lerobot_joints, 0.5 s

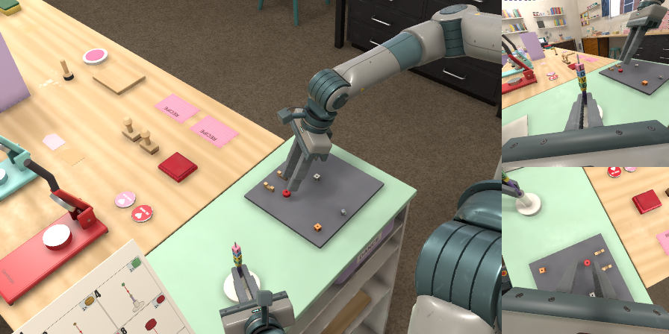R joints 65 29 -84 107 -120 70 21, 584 -23 870, 19 30 -94, 84 -55 0, 34. L joints -21 40 -10 126 -144 24 -5, 498 240 867, 81 -47 -34, -51 -86 -1, 9. Torso joints 771. Base. Camera -3 624 1833, 52 -46 -72, -73 -68 -8
{"right_j1.pos": 65.3, "right_j2.pos": 29.2, "right_j3.pos": -84.3, "right_j4.pos": 107.0, "right_j5.pos": -119.8, "right_j6.pos": 70.4, "right_j7.pos": 21.3, "right_grip.pos": 27, "left_j1.pos": -20.8, "left_j2.pos": 39.8, "left_j3.pos": -9.6, "left_j4.pos": 126.2, "left_j5.pos": -144.4, "left_j6.pos": 23.6, "left_j7.pos": -4.6, "left_grip.pos": 7, "t1.pos": 771.5, "forward.pos": 0.0, "left.pos": 0.0, "turn_left.pos": 0.0}

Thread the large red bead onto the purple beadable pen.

{"right_j1.pos": 64.5, "right_j2.pos": 29.5, "right_j3.pos": -84.5, "right_j4.pos": 105.9, "right_j5.pos": -120.4, "right_j6.pos": 69.5, "right_j7.pos": 20.6, "right_grip.pos": 27, "left_j1.pos": -20.7, "left_j2.pos": 39.8, "left_j3.pos": -9.7, "left_j4.pos": 126.1, "left_j5.pos": -144.4, "left_j6.pos": 23.8, "left_j7.pos": -4.6, "left_grip.pos": 0, "t1.pos": 771.3, "forward.pos": -0.1, "left.pos": 0.2, "turn_left.pos": 0.0}
